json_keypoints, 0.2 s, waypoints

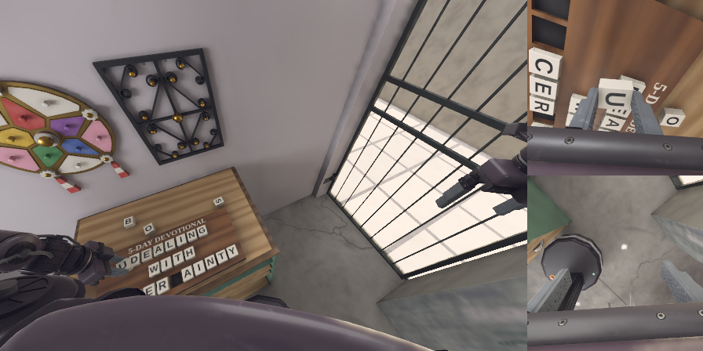R 402 -417 380, 0 0 -100, 0 -100 0, 110. L 199 494 97, 15 -12 -98, 64 77 0, 39. Base. Camera 129 13 724, 64 10 -76, 16 -99 0
{"right": {"points": [402.1, -417.2, 500.1, 401.9, -352.2, 380.1, 401.9, -482.2, 380.1]}, "left": {"points": [181.0, 508.4, 215.2, 217.7, 516.1, 97.4, 179.7, 471.0, 97.4]}, "base": [0.0, 0.0, 0.000]}

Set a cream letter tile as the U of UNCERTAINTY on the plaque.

{"right": {"points": [402.1, -417.2, 500.2, 401.7, -352.1, 380.3, 401.7, -482.1, 380.2]}, "left": {"points": [123.5, 510.6, 208.9, 157.2, 509.1, 91.1, 121.1, 476.0, 91.4]}}
